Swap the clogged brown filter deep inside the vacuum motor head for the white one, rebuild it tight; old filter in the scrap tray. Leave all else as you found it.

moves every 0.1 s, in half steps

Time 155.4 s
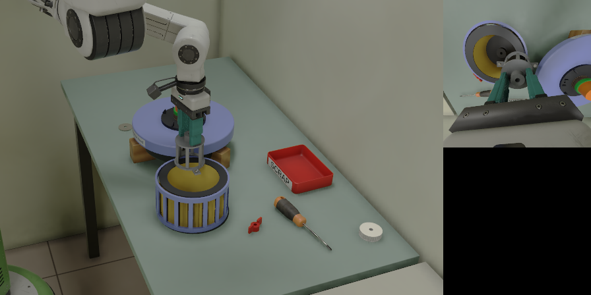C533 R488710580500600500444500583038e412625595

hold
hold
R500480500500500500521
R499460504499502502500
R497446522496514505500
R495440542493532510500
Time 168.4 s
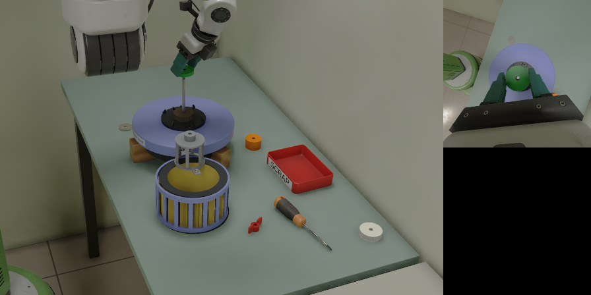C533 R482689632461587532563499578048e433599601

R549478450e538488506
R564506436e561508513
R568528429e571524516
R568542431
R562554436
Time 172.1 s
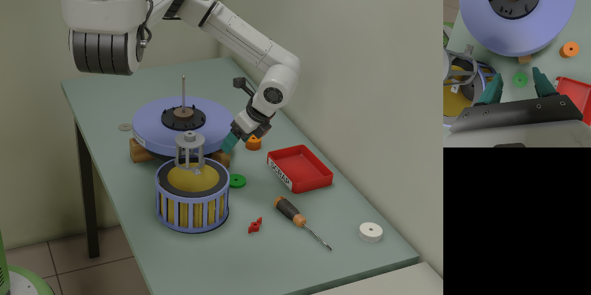C533 R515722599462587532563499578063e473629604

R473400527
R466404534
R460408540e442426503
R453416548e434424498
R447424555
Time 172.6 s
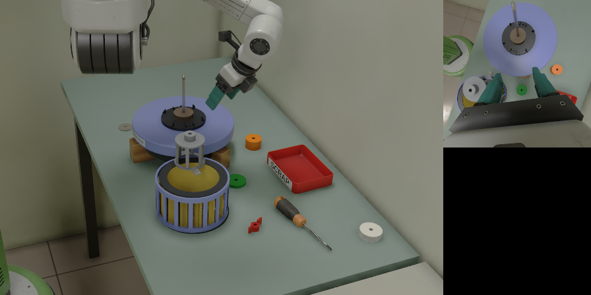C533 R504697610461587532563500578063e458609606

R439434561
R434444565
R430462570
R429480572
R438504564500500500500e451492489
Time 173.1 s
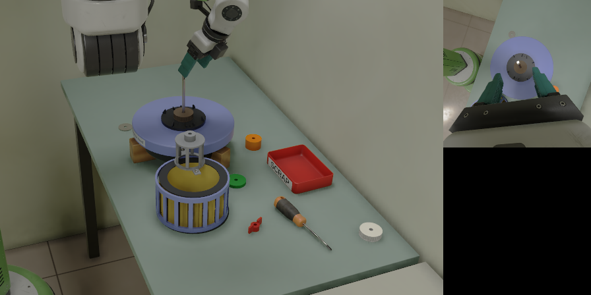C533 R486687628461587531563500578063e437598602

R451528550
R473558527
R491582510
R502598501
R501604498
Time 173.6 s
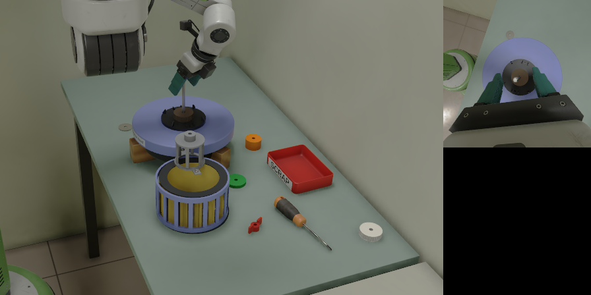C533 R481706633461587531563500578063e435609604

R501598498e522562509
R503586499
R500560500
R500536500
R500516500
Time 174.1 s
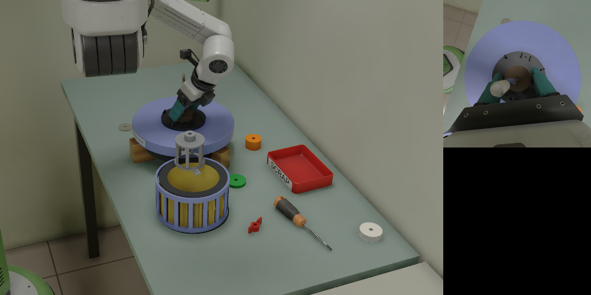C533 R481724633461587531563500578063e439622605

hold
hold
hold
Re487520496
Re475538492
Re469542490
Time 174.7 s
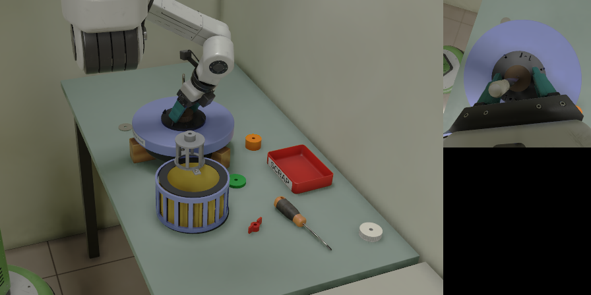C533 R481724633461587531563500578063e437626604

Re478542491
hold
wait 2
R500500500500500500478
hold
hold
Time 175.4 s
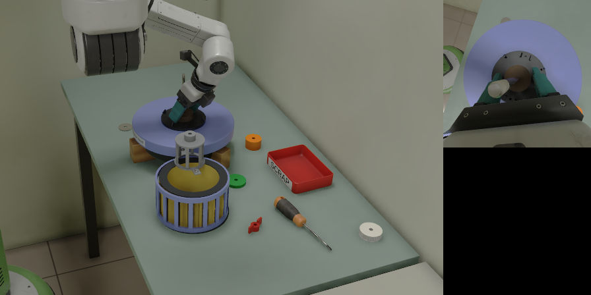C533 R481724633461587531563500578063e434632603

hold
hold
hold
R500496500
R500486500
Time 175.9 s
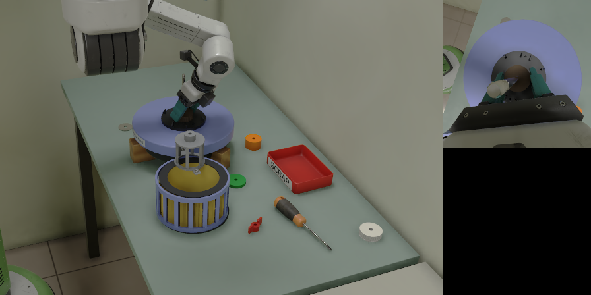C533 R481724633461587531563500578052e434632603

R500470500
R500448500
R500434500
R501424498
R501422498
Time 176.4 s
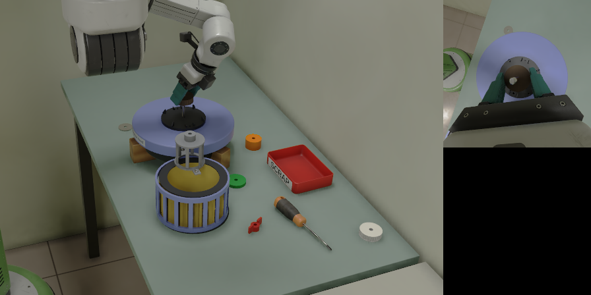C533 R481709633461587531563500578052e431624603

R501424498
R501428498
R500428500
R503430499e493458496
R510436495500504500500e505456497
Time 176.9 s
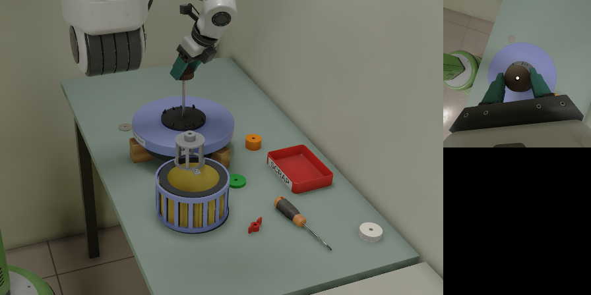C533 R482691633461587531563500578052e428613602

R526450489500508500500
R554478481500516500500
R577512476500522500500
R591532472500528500500
R595540471500528500500e577524516
